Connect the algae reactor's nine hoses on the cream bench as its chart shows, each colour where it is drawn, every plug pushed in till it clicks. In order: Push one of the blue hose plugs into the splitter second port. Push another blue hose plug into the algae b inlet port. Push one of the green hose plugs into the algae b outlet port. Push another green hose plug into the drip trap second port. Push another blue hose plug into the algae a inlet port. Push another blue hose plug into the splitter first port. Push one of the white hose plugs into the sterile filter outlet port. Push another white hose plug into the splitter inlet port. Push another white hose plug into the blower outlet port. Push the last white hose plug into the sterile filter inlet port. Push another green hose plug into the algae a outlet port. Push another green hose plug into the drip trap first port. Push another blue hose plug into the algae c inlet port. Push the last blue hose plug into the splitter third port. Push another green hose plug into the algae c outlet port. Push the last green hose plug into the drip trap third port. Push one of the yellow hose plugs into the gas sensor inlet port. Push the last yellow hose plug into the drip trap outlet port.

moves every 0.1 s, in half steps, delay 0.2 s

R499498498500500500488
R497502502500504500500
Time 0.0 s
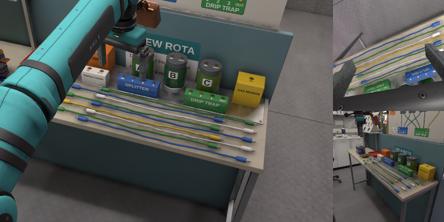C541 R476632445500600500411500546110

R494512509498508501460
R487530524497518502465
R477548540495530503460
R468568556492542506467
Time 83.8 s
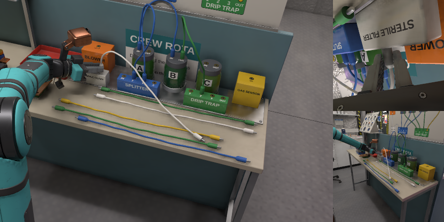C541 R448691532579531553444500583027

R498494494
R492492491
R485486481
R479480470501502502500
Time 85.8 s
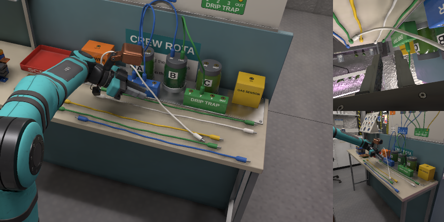C541 R493686487587549503496499600020

R610524433507554527500
R611524435508558526500
R609524439510558525500
R605526441512558524500
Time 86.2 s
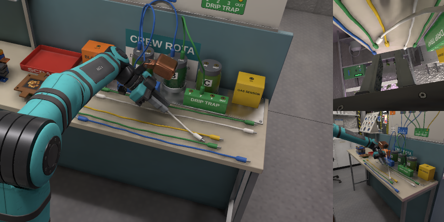C541 R515691474573564476531499595020

R592526450512552521500
R575528460510544515500
R549524473507530510500
R527522483503518505500
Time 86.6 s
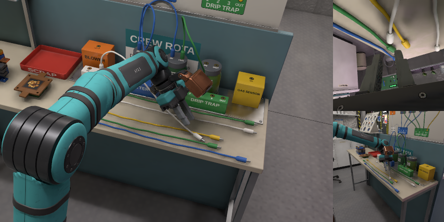C541 R531696466555574461558500581020

R511512492
hold
hold
hold
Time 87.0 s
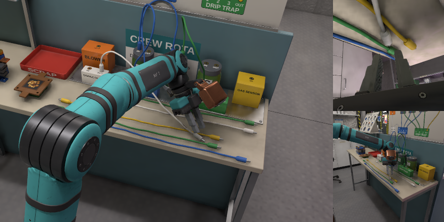C541 R538700462545578457569500572020

hold
hold
R497498500
hold
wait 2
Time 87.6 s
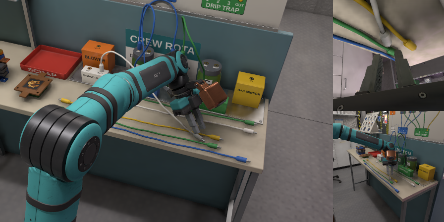C541 R538700462545578456569500572020

R499506498498498497500
R497514500497498495500
R498526501494498492500
R498532501494498495500
R497530500495498496500
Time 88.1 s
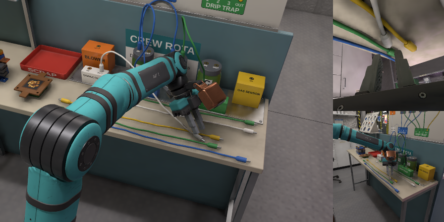C541 R537702462547577456569500573020

R497520500
R498508497
hold
R498500497
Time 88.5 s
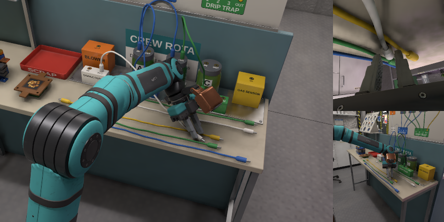C541 R537707463549574454568500573020

R497498495
R495498493
R495498493
R497504495
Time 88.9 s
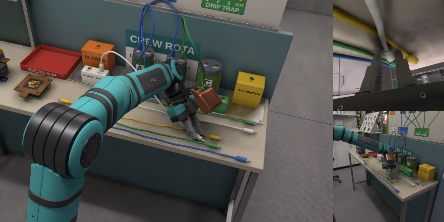C541 R537708462549574454568500573020

R499508498
hold
R500506500500500500500
R500506500500500500480
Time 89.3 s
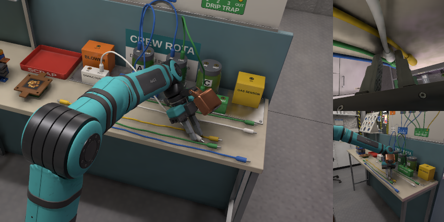C541 R537708462550574454568500573020

hold
R499506498
hold
hold
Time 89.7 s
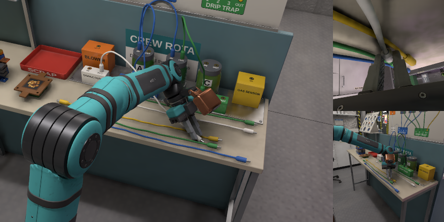C541 R537708462550573454568499573014

hold
R499500498
R496492498501500504500
R488476501505502507500
R473460504511504512500
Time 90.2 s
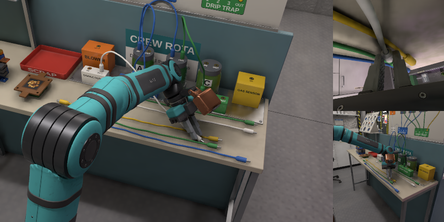C541 R537708462550573454568499573014

R450446513521508520500
R428442519529512528500
R408440525538518537500
R396438529544520542500
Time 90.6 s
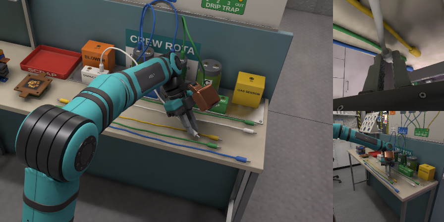C541 R529700464540583461571499571014

R390432535549524542500
R390428538550528541500
R395426542552530537500
R402424544554532536500
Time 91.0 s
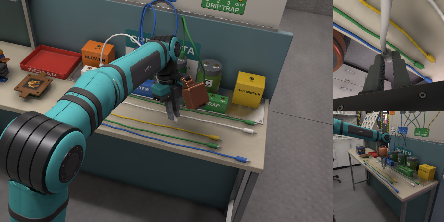C541 R513691469518596479579499562014

R412424549554534533500
R420426556555536530500
R426430561556538524500
R426434566556538522500
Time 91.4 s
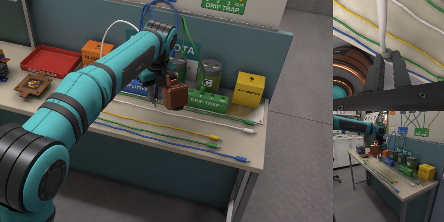C541 R495677478494599513591500542014

R423442568556540517500
R423450571555542513500
R422460574553542509500
R426472576551540506500
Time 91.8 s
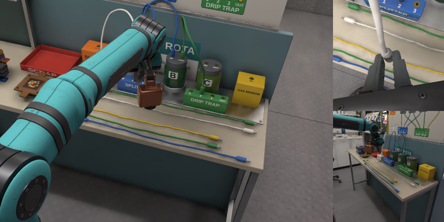C541 R483668489491590542598500522014

R440496578541534503500
R457520581530526501500
R477548586519514499500
R492570586
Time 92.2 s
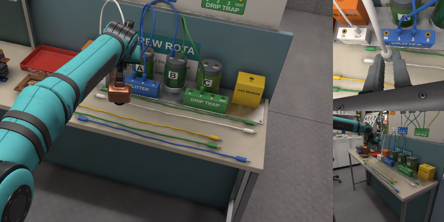C541 R470665504502573568600500497014

R501578582504502499500
R503576571
R503562557
R501548540
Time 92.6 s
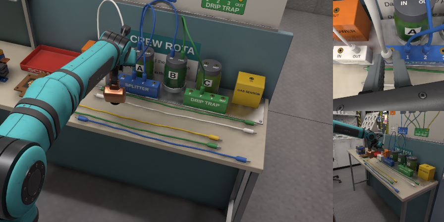C541 R469676518504571571600500494014

R503530525
R502518513
R502506506
hold
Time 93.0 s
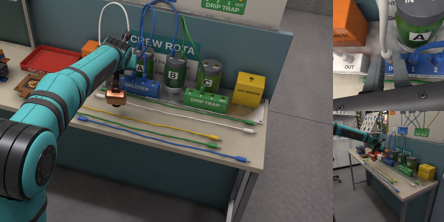C541 R470685525504570571600500494014

hold
hold
hold
hold
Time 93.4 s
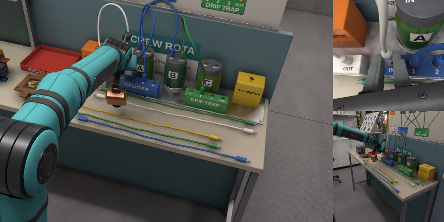C541 R470685526504570571600500494014

hold
R502496496
hold
hold
hold
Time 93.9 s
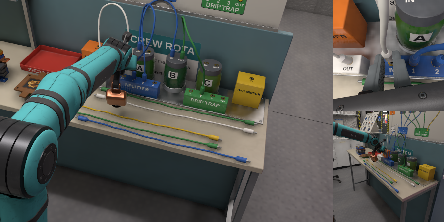C541 R470685526504570571600500494014

R500502497
R500506497
R500512497503500500500
R499516498
R499520498
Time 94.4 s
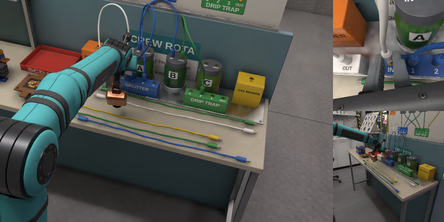C541 R470686525504570571600500494014

R499520498
R500520497
R500522497
R500522497
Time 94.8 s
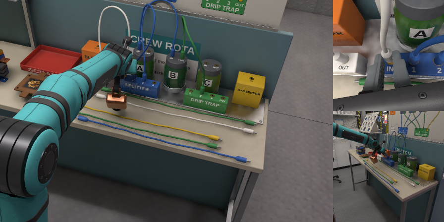C541 R470690526504569572600500494014

R500520497
hold
hold
R499504498
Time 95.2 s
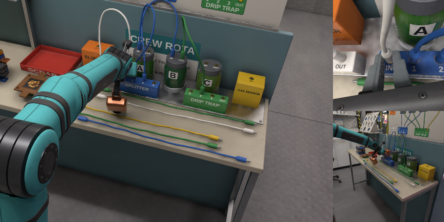C541 R470692525504568573600500494014

R499498498
R499496498
hold
hold
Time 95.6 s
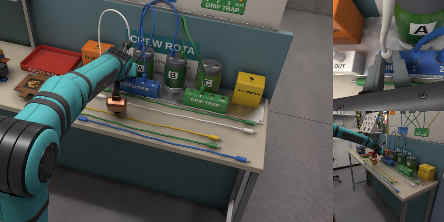C541 R470692525504569572600500494014

hold
R500496497
R500496497500500500514
R500496497500500500506
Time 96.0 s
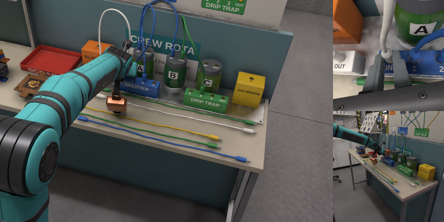C541 R470692526504570572600500494014

hold
hold
R499494496
R500488490
R500476478
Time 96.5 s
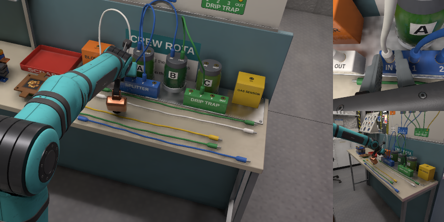C541 R470692525504570572600500494020

R499460464
R498444448
R496428432
R496418420
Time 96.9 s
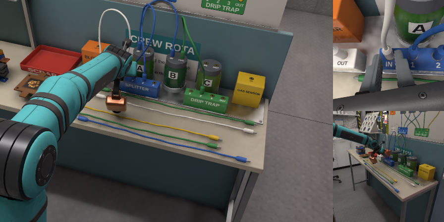C541 R470689523504570572600500494020

R494410411
R492412411500498500506
R489424415497492500500
R484448428492484499518
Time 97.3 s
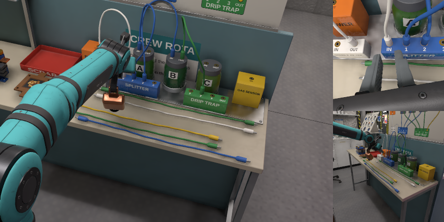C541 R469674508504569572600500494020

R477478443484470499500
R470510460477458499521
R462534473473446497500
R457548484471440493514
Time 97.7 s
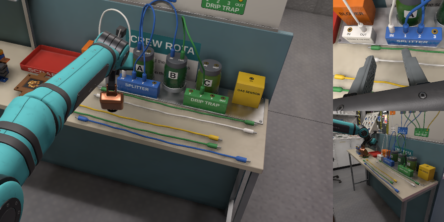C541 R466666496499572569600499503042

R456552489469438490500
R457550498466438487503
R459548507467438484500
R462546519466440480500
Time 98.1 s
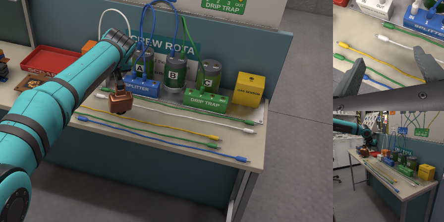C541 R460673493481583552593499536076

R467548530468440476500
R475550542471442472500
R485554552474442469500
R495554562475442468500
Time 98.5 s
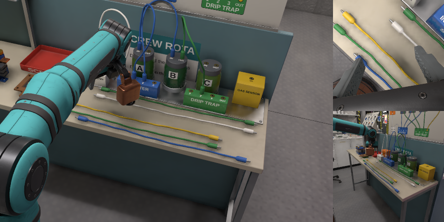C541 R453681495477594526574499567079

R505552570479444466500
R512550570483450468500
R517546559491458472500
R517538542493470480500
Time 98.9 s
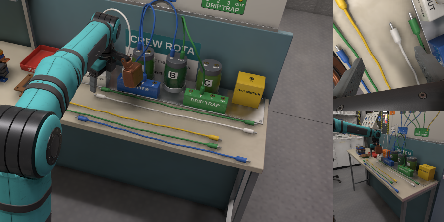C541 R452692508494600503541500591079

R514526524498482487500
R510518510
hold
hold
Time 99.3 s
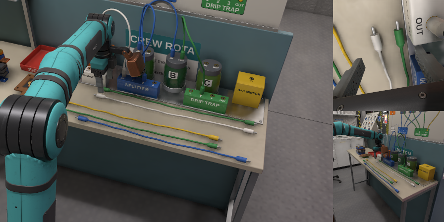C541 R454699515505600498525501597079

hold
hold
R498498497501500504493
R494498492502500510472
R490498485505502521500
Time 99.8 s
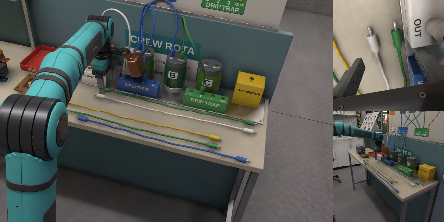C541 R455700516506600499524500597079

R486500480508504529473
R482500478510506532500
R482500478510506532493
R485500481507504527500
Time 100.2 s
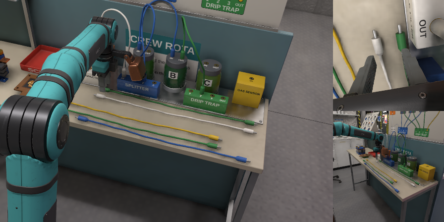C541 R453701514495600501525500597031

R491498487507502520500
hold
hold
hold
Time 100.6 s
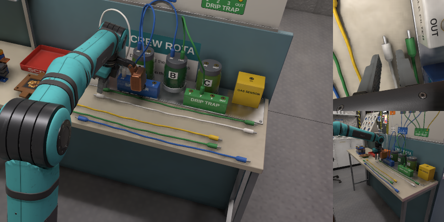C541 R450701511478597507528500596024

hold
R500508497
R500520497
R500534497
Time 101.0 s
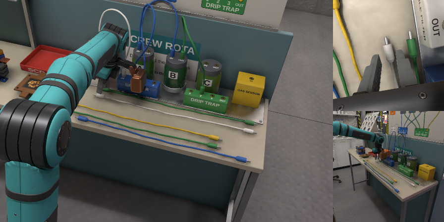C541 R450701511477597507528500596024

R500540497
R500534497
R500524497500500500500
R500512497
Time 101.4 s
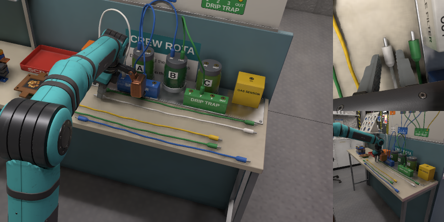C541 R450707511477597507528500596024

hold
hold
R500496497500500500476
hold
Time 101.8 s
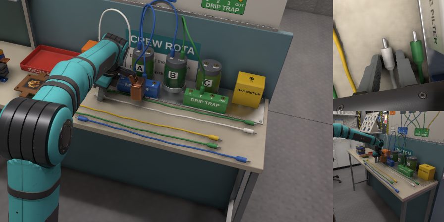C541 R450710511477597507528500596024

hold
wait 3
R502490499
R500482497
R493466493498496494500
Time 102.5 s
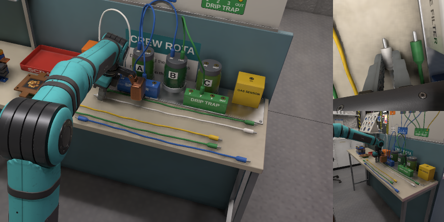C541 R450710511477597507528500596014

R484450487496490488500
R465434478494478475500
R451424468493470466500
R437420461494462456500
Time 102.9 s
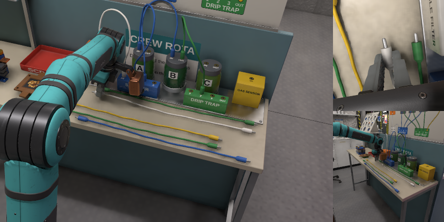C541 R447703509484599504522500597014

R430418459496458449500
R426418464500458444500
R425418472502458443500
R425418487505462441500
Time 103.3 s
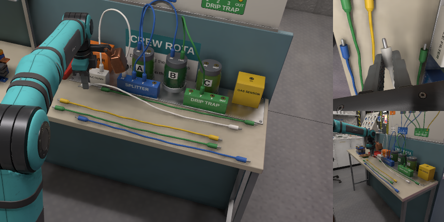C541 R437691503509600500501500600014

R426420503509464440500
R433426522514466439500
R444432542517466440500
R465446568520466442500
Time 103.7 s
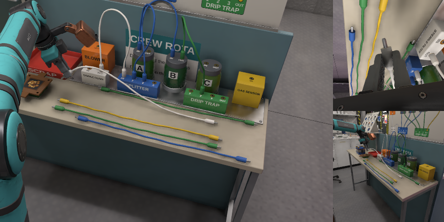C541 R422675502547588512475500597014

R486458592525466441500
R511474614529466443500
R528486627530466445500
R541494632531468447500
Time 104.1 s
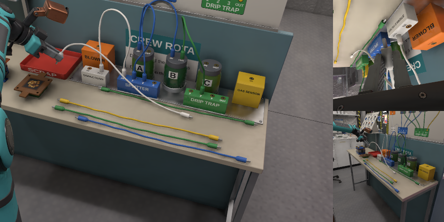C541 R418668514567567531458500591014

R550500631532470451500
R560506621527476462500
R571512609522482472500
R580520590514488485500
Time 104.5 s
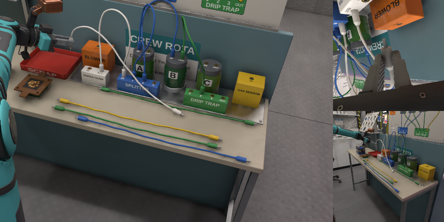C541 R424667537576537554442500582014

R581526575507494493500
R573526556
R559524542502500499500
R541516527
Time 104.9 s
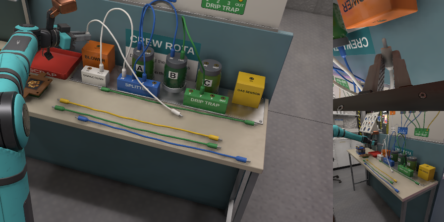C541 R437670554575525561437500578014

R525508514
R513504505
hold
hold
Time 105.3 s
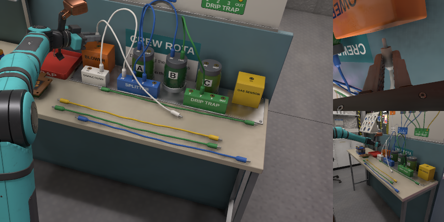C541 R443673559575524561437500578014

hold
hold
hold
hold
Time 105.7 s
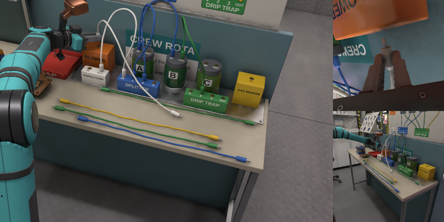C541 R444674559575524561437500578014

hold
R500500497
R500504497
R500512497
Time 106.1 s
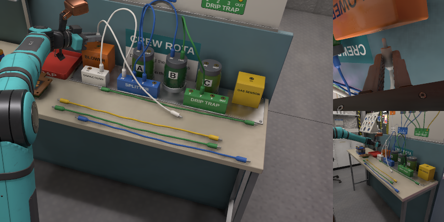C541 R444674559575524561437500578014

R500516497
R500518497
R500518497
R500518497
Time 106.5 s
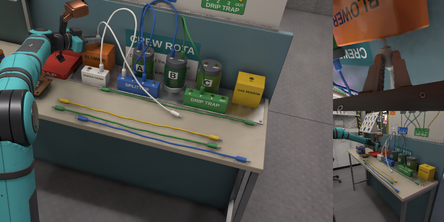C541 R444677559575524561437500578014

R500522497
R500520497
R500520497
hold
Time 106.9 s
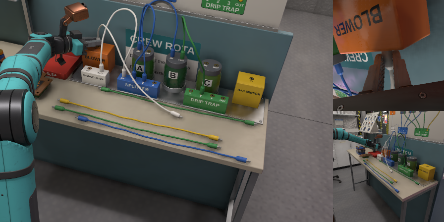C541 R444679559575523561437499578014

hold
R500502497
R500496497
hold
